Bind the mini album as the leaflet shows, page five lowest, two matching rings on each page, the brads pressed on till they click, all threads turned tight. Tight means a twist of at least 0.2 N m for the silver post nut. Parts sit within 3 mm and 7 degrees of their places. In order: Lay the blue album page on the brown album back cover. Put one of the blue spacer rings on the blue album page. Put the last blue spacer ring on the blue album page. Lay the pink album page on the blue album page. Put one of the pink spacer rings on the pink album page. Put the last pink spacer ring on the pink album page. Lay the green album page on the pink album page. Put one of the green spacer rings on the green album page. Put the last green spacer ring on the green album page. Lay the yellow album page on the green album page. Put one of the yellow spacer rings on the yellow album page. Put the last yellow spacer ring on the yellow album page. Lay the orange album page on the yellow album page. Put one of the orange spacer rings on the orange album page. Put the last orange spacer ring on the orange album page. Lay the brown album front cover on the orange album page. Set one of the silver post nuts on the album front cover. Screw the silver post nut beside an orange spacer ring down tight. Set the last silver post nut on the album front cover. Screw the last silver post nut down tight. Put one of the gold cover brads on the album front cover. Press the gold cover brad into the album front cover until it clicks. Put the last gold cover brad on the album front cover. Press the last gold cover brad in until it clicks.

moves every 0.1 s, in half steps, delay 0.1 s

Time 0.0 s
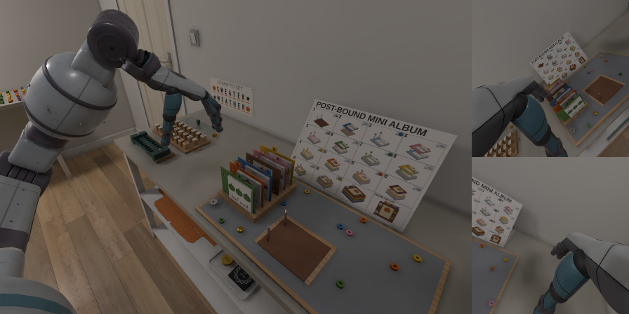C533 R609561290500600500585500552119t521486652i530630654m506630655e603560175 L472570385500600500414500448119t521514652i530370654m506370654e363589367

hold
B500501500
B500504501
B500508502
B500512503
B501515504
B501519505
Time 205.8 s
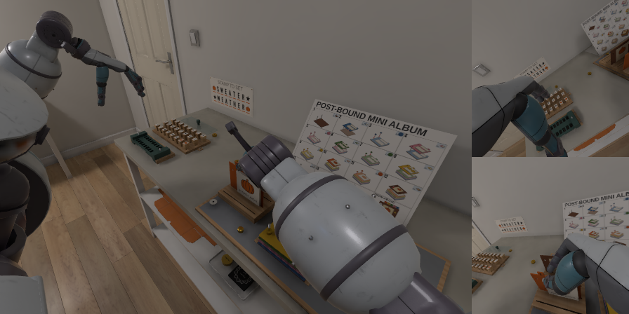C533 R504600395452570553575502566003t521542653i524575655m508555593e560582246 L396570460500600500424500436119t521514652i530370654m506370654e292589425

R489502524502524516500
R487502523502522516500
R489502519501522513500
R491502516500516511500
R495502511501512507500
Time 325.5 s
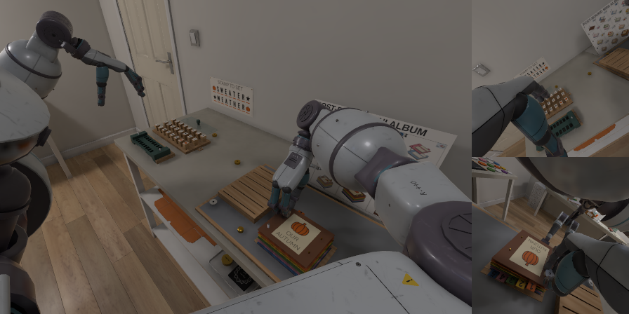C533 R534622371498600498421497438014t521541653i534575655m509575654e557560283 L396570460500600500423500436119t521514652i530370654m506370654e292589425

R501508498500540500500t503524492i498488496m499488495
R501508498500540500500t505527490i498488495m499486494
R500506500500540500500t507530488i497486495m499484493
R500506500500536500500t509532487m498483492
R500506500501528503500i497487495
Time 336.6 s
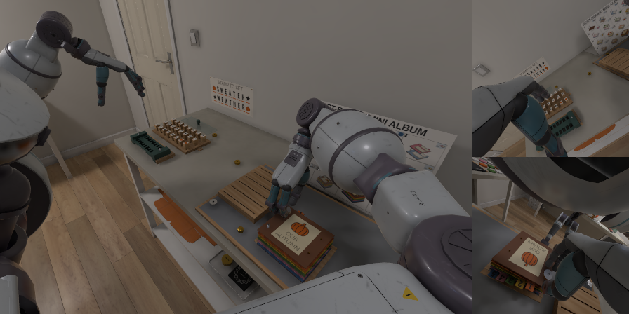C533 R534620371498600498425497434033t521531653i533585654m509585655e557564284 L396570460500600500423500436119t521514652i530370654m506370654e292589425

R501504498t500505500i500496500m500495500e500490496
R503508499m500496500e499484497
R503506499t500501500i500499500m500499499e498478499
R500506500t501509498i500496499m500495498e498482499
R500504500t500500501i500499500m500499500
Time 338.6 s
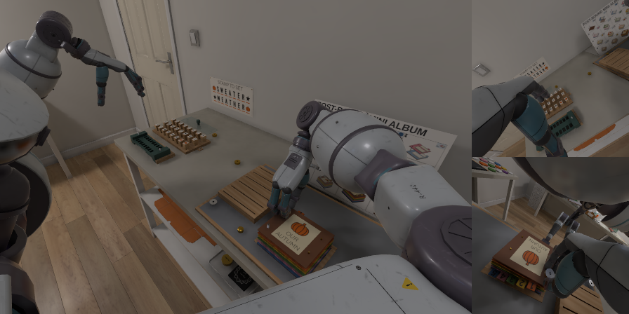C533 R534622370498600498425497434019t522539652i533579654m509578654e557561284 L396570460500600500424500436119t521514652i530370654m506370654e292589425

Rt505535485i498481493m499482492
hold
Rt505534485i497481493m499482492
hold
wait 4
R500502500500510500500
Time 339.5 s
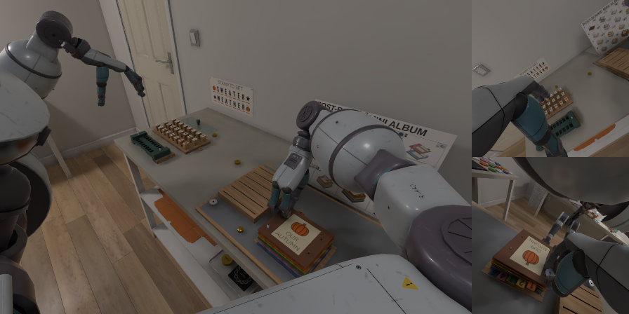C533 R534622370498600498425497433013t521542652i535576654m509576654e557561284 L396570460500600500424500436119t521514652i530370654m506370654e292589425

R501506498500526500500
R501508498500536500500t507534486
R501510498500540500500
R503512499500542500500
R503510499499544502500t511535485
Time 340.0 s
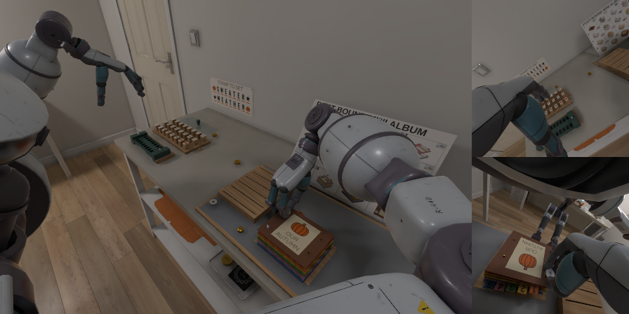C533 R534622370498600498411498454013t517542652i535575654m509576654e558562279 L396569460500600500423500436119t521514652i530370654m506370654e292589424

R503510499501544503500
R502510496501542503500
R502510496500542500500t513533486i495482493
R502510496500542500500
R502510496499542502500t515533486
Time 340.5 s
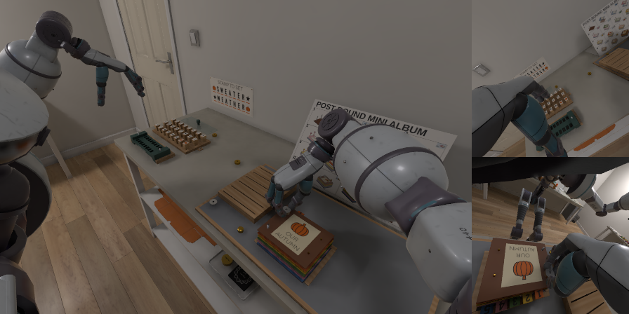C533 R534622370498600499400498493011t516543651i536575654m509575653e560565267 L396570460500600500423500436119t521514652i530370654m506370654e292589425

R502510496501542503500
R503510499502542501500t517533485m499482491
R503510499502544501500
R503510499499538502500t519533485m498480490
R501502503500486500500
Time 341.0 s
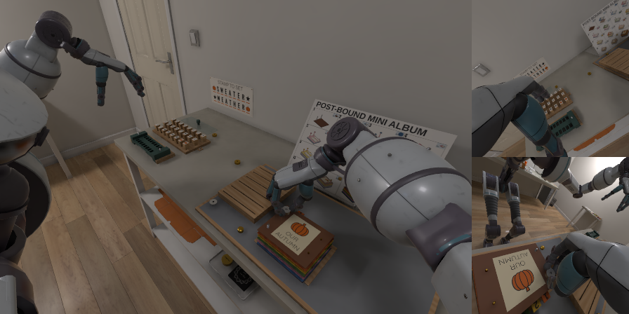C533 R534623369497600501404497527011t513544650i535573653m509578654e560566256 L396569459500600500423500436119t521514652i530370654m506370654e292589425

Rt522533486i495485494m498477490
hold
R499502502
Ri495482493m501481491
R500500500500500500500
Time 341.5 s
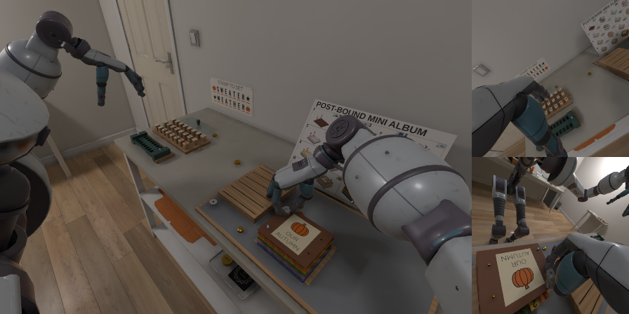C533 R534622369498600501401498514011t517543651i535574653m506576654e560567260 L396569459500600500423500436119t521514652i530370654m506370654e292589425

hold
hold
hold
R500500500500500500500t518534484m500480490
hold
hold
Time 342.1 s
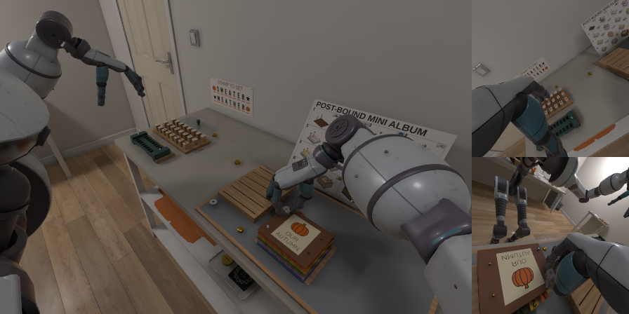C533 R534622369498600501401498511012t519543651i535574654m507576654e560567260 L396570460500600500424500436119t521514652i530370654m506370654e292589425

hold
R500502500500502500500t514526490i496486495m501485493
R499502502500498500500t505509498i498495499m501495498
R499502502500496500500t500499500i500501500m499500500
R499502502500496500500m499500500
R499502502500498500500m500501500
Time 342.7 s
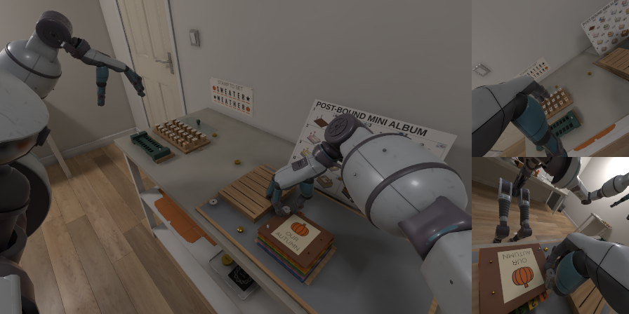C533 R534622369498600500400498507015t519541652i535576654m506577654e560567262 L396570460500600500423500436119t521514652i530370654m506370654e292589425

R499500502t501500500i500501500
R500500500500500500500t501498500i500503500m500503500
Rt501492500i499508500m501507500
Rt502487501i499511500m502510500
Rt502487501i499509500m502507500
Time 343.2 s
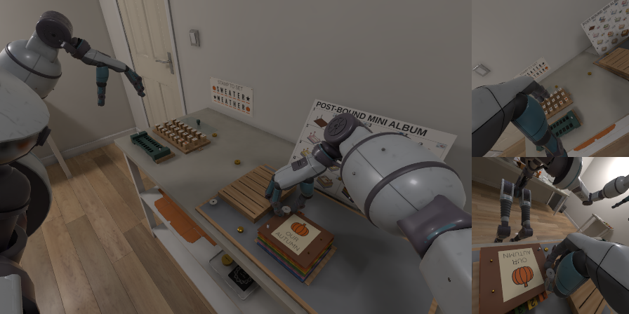C533 R534622370498600500400498507025t520537652i535582654m507582654e560567262 L396570460500600500424500436119t521514652i530370654m506370654e292589425

Rt502490501i499503500m502502500
R499488502t502494501
R497468503500502500500
R482458510500510500500t500502500e499478497
R456464520500524500500t499505500e499478493
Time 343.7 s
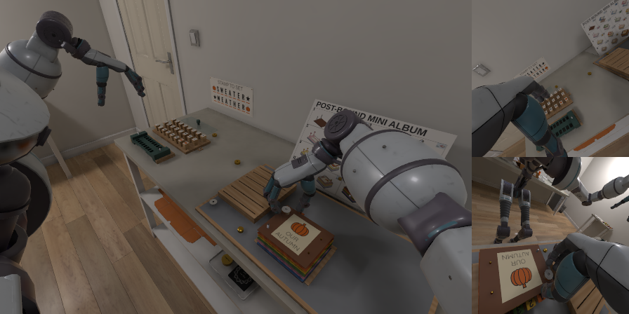C533 R534618370498600500400498508042t522524653i534587654m509586654e560565262 L396570460500600500424500436119t521514652i530370654m506370654e292589425

R437478528500534500500e499482493
R428488533500538500500e499482493
R425498534501538503500e499486497
R425500534501540503500e499486497
R425500534502540501500e498480499
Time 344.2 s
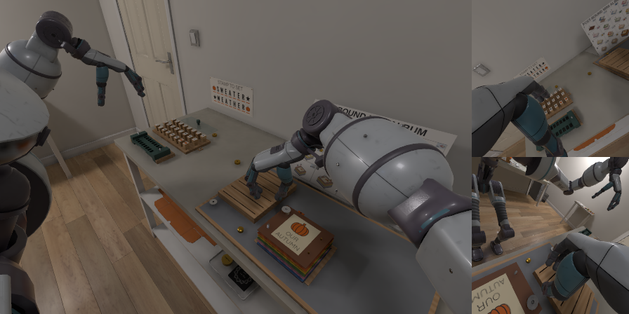C533 R517614378498600500407498538037t521529653i534587654m509586654e560560262 L396570460500600500424500436119t521514652i530370654m506370654e292589425

R425500534502540501500e497476507
R423504535504540502500e495470511
R423512533504540502500e494470519
R425524534502538501500e494466528
R425542534502538501500e490460537
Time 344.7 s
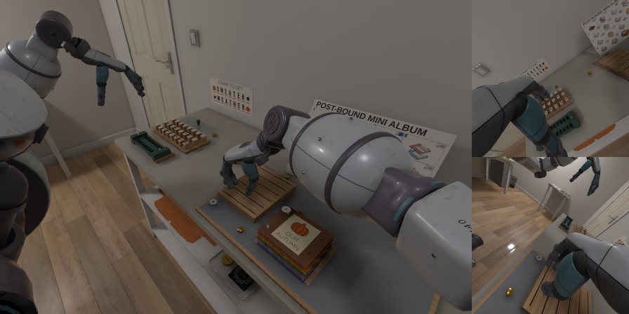C533 R498615387499600501427498568037t521529653i534587654m509586654e558552267 L396570460500600500424500436119t521514652i530370654m506370654e292589424

R427552535502538501500
R431560530502536501500
R443554525502530501500
R457540518504520502500
R475526511504512502500
